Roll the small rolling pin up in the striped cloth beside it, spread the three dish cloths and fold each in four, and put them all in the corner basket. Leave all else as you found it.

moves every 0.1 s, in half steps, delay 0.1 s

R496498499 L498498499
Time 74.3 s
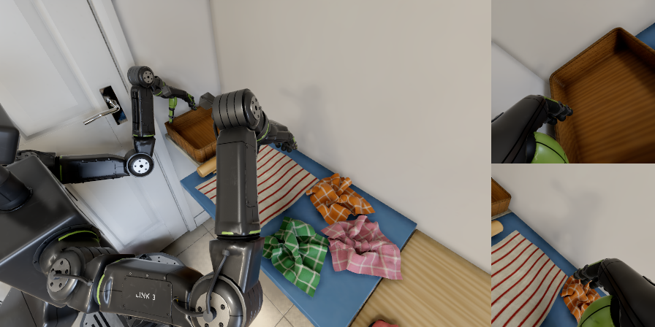C545 R513605360500600500566501575096t515488623i521606624m504606625r487607622l472604602e493599279 L433637459500600499435499424096t515512623i521394624m504394625r487393622l472396602e401649403

R496494499 L498494499
R498484499e500486500 L498484499e500486500
R497468501e500472500 L496470501e500472500
R496456501e500460500 L496458501e500460500
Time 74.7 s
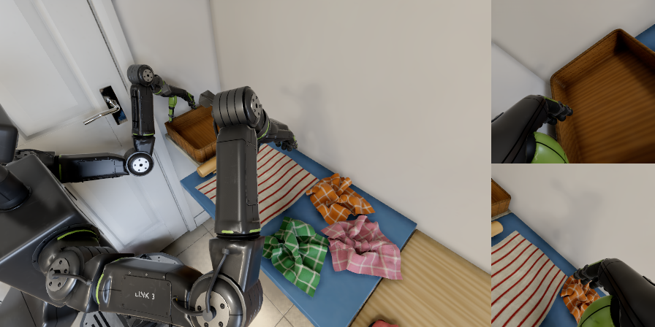C545 R513602360499600500566501575096t515488623i521606624m504606625r487607622l472604602e493595279 L433634459500600499435499424096t515512623i521394624m504394625r487393622l472396602e401646403

R496448499e499456502 L496450501e501454503
R498448499e501456504 L498448499e501452503
R498452499e501458503 L498452499e502454501
R497454501e500458500 L498456499e500458500
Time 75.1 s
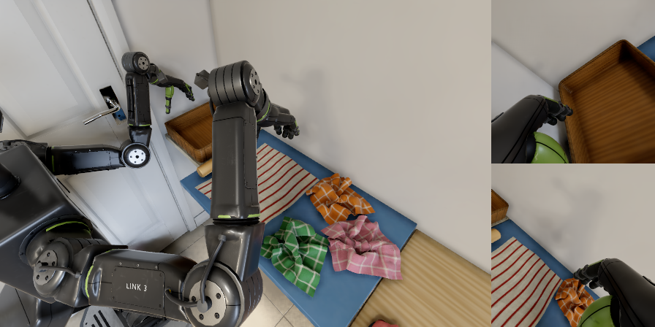C545 R513592360499600500566501575096t515488623i521606624m504606625r487607622l472604602e493586280 L433623459500600499435499424096t515512623i521394624m504394625r487393622l472396602e401636404

R496456501e500458500 L498458499e500460500
R496456501e500460500 L496458501e500460500
R496458499e500462500 L496458501e501460498
R496458499e501462498 L496458499e501460498
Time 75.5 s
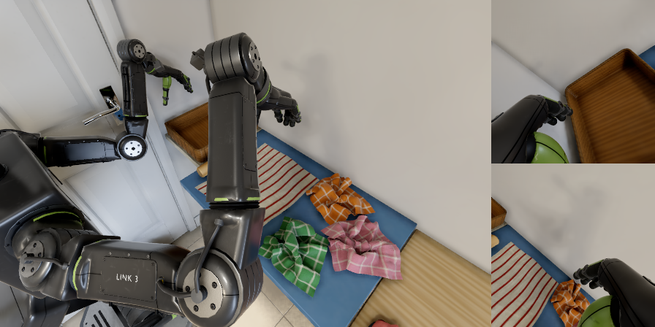C545 R513584360499600500566501575096t515488623i521606624m504606625r487607622l472604602e492579280 L433616459500600499435499424096t515512623i521394624m504394625r487393622l472396602e401629404

R498458499e501460498 L498458499e501460498
R498456499e500458500 L498458499e500458500
R496458501e500460500 L498458499e500460500
R496460501e501462498 L496460499e500462500
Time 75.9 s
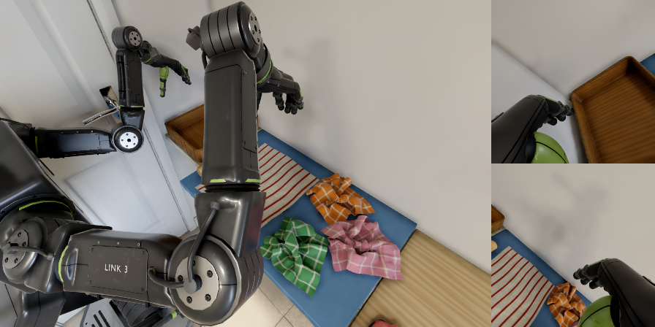C545 R513574360499600500566501575096t515488623i521606624m504606625r487607622l472604602e492568280 L433606459500600499435499424096t515512623i521394624m504394625r487393622l472396602e401618404

R496470499e501466496 L496470501e497470495
R496484499e502480494 L496484501e500482494
Le499496497
R498498499
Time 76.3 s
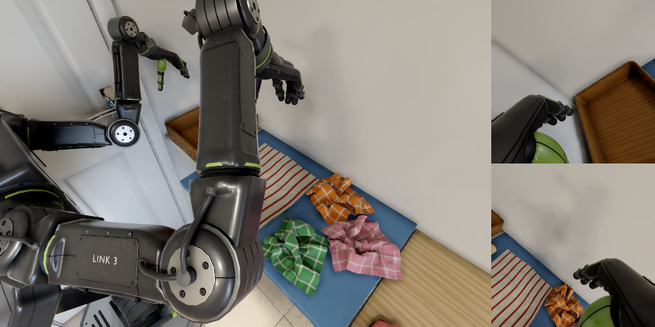C545 R513571360499600500566501575096t515488623i521606624m504606625r487607622l472604602e493564279 L433602459500600499435499424096t515512623i521394624m504394625r487393622l472396602e401614403

hold
hold
hold
B500496498
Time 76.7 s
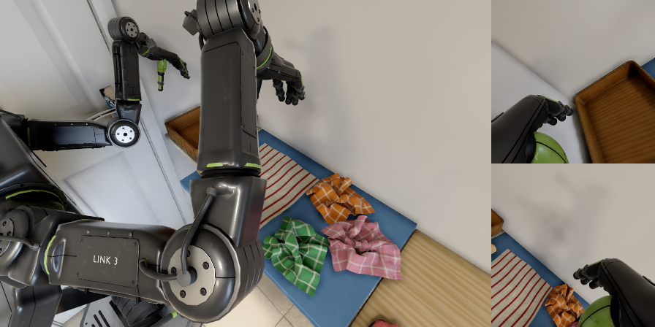C545 R513570360499600500566501575096t515488623i521606624m504606625r487607622l472604602e493564279 L433602459500600499435499424096t515512623i521394624m504394625r487393622l472396602e401614403

B500486495
B500473490
R505500491 B500462486
B499453482
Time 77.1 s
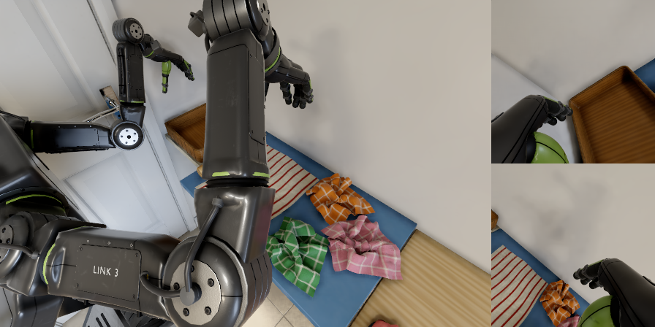C545 R518570353500600499567501574096t515488623i521606624m504606625r487607622l472604602e496564273 L440602454500600499433499425096t515512623i521394624m504394625r487393622l472396602e406614399

B499448480
B499447480
B499451481
B499457483
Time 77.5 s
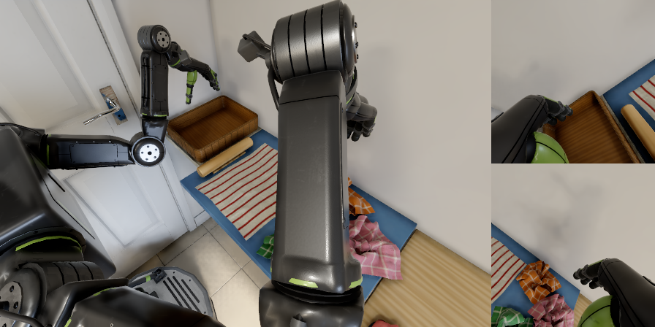C545 R539571325499600500572501569096t515488623i521606624m504606625r487607622l472604602e511564246 L468602430499600500428499430096t515512623i521394624m504394625r487393622l472396602e431614378

B499466486
B500476491
B500489496
hold
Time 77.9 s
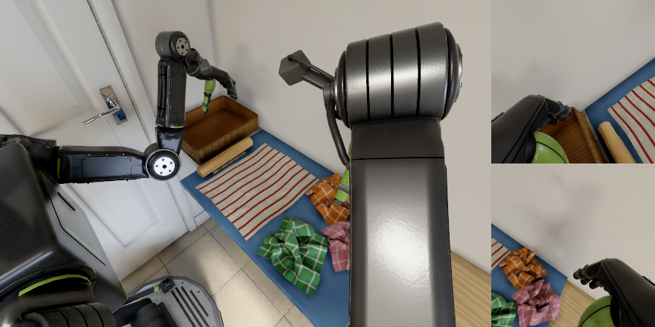C545 R547570313499600500574501567096t515488623i521606624m504606625r487607622l472604602e517563236 L479602420499600500427499432096t515512623i521394624m504394625r487393622l472396602e440614370

hold
L496498501
hold
hold
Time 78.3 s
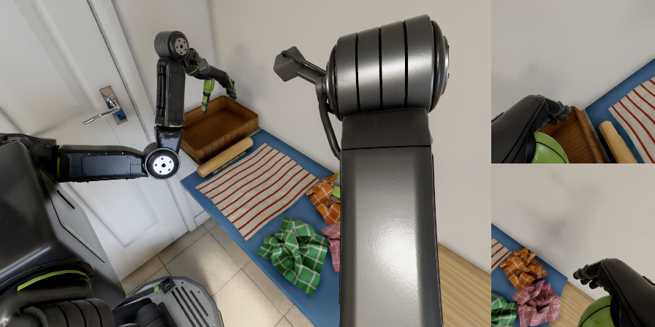C545 R546570314500600499574501567096t515488623i521606624m504606625r487607622l472604602e517564235 L478602421500600499427499432096t515512623i521394624m504394625r487393622l472396602e440614369

hold
hold
hold
hold
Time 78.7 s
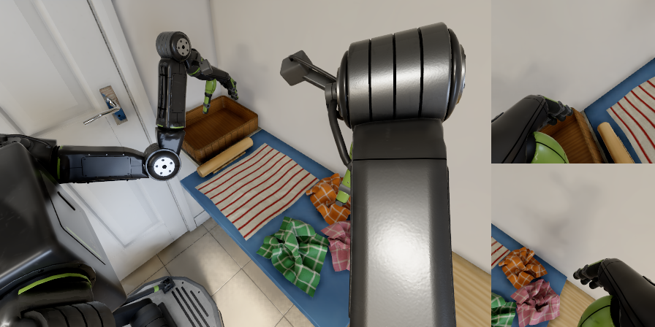C545 R546570313499600500574501567096t515488623i521606624m504606625r487607622l472604602e517564235 L479602421499600499426499432096t515512623i521394624m504394625r487393622l472396602e440614369

L496502499500506500500t500497501i500503501m500504500r500504500l500502501
L499508497500514500500t500489501i500512501m500512500r500512500l500509505
L498514499500520500500t500488501m500512500r500512500l500508504
L496518501500524500500t500488500i500511500m500512500r500512500l501507503
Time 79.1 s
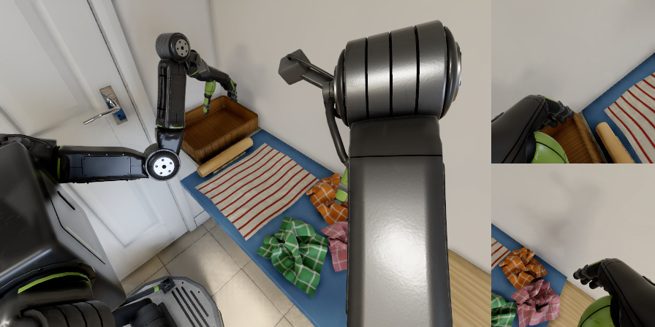C545 R546570313499600500574501567096t515488623i521606624m504606625r487607622l472604602e517564235 L479604420499600499422499437088t515505625i521403626m504402625r488401622l472401605e440615369

L496518501500526500500t500496500i500501500m500501500r500506500l501505502e497508497
L496518499500526500500t500482501i500509501m500506500r500505500l500503501e501504492
L497518497501526498500t500493500i500503500m500502500e503502490
L497514497501520498500t501482499i500509500m500506500e502502492
